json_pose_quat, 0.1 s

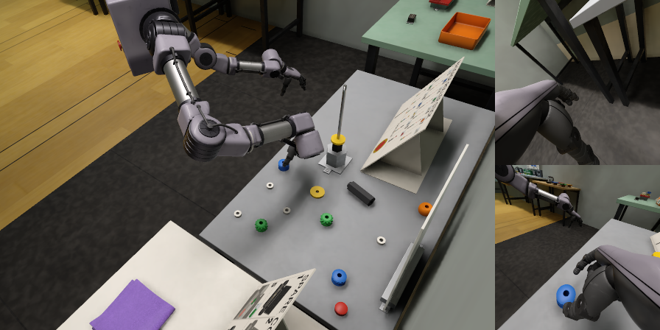R 324 -431 774, -33 27 -90, 71 71 -5, 35, tips 15 12 124, 24 80 125, 5 44 75, -11 40 66, -27 38 59. L 612 111 610, 0 0 -100, -100 0 0, 96, tips 15 12 123, 26 -105 124, 5 -106 125, -16 -106 122, -40 -102 103. Base. Camera -69 -1239 1705, 19 66 -73, 93 -37 -8
{"right": {"position": [0.324, -0.431, 0.774], "rotation": [0.211, -0.378, -0.899, -0.061], "gripper": 0.035, "thumb": [0.015, 0.012, 0.124], "index": [0.024, 0.080, 0.125], "middle": [0.005, 0.044, 0.075], "ring": [-0.011, 0.040, 0.066], "little": [-0.027, 0.038, 0.059]}, "left": {"position": [0.612, 0.111, 0.610], "rotation": [0.000, 0.707, -0.707, 0.000], "gripper": 0.096, "thumb": [0.015, 0.012, 0.123], "index": [0.026, -0.105, 0.124], "middle": [0.005, -0.106, 0.125], "ring": [-0.016, -0.106, 0.122], "little": [-0.040, -0.102, 0.103]}, "base": [0.000, 0.000, 0.000]}

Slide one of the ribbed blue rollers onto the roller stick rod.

{"right": {"position": [0.320, -0.435, 0.774], "rotation": [0.210, -0.371, -0.903, -0.059], "index": [0.023, 0.081, 0.125], "middle": [0.005, 0.043, 0.075], "ring": [-0.011, 0.040, 0.067], "little": [-0.027, 0.038, 0.060]}}
